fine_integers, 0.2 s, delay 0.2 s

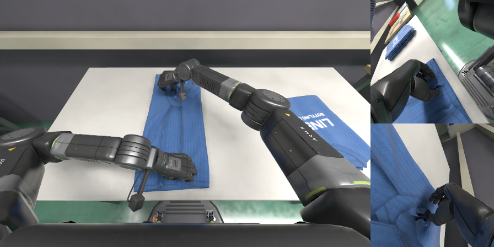R 658 88 37, 47 0 -88, 9 100 4, 31, tips 15 24 124, 21 70 125, 4 70 125, -12 71 121, -27 72 109. L 209 17 33, 0 0 -100, 1 100 0, 32, tips 15 -24 125, 21 -70 125, 4 -70 125, -13 -70 122, -28 -72 109. Base. Head 0 52. Camera 102 0 534, 56 0 -83, 0 -100 0
65777,8782,3694,1314,26480,259,3105,1498,2375,12429,2102,6978,12517,404,6984,12494,-1237,7053,12138,-2713,7213,10941,20906,1727,3287,105,31391,-43,3151,1511,-2373,12452,2116,-7015,12543,380,-7033,12526,-1264,-7038,12188,-2779,-7241,10904,0,0,0,14,9064

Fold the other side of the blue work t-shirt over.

66767,12705,4633,1310,26491,242,3103,1493,2388,12429,2116,7061,12499,411,6992,12530,-1248,7076,12177,-2709,7232,10941,23064,1857,6584,113,31389,-49,3145,1499,-2386,12451,2112,-7090,12520,381,-7015,12474,-1261,-7045,12184,-2772,-7248,10901,6,-6,-4,15,9052
